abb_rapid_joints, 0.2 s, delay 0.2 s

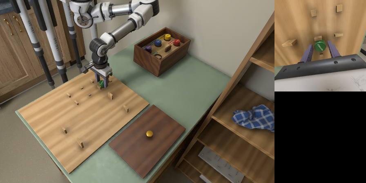R joints -39 105 93 138 81 77 -7, 520 -162 38, -1 0 -100, -100 0 1, 50. Torso joints 624. Base. Camera 1053 -613 770, -37 54 -76, 78 62 7
MoveAbsJ [-39.2,105.3,92.6,137.8,81.0,76.7,-7.4], vmax, fine, tool0;
g_MoveTo 49.7;
Set_torso [623.6];
Set_base [0.0,0.0,0.0];

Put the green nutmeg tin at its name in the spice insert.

MoveAbsJ [-39.2,105.2,92.8,137.9,81.2,76.6,-7.5], vmax, fine, tool0;
g_MoveTo 31.7;
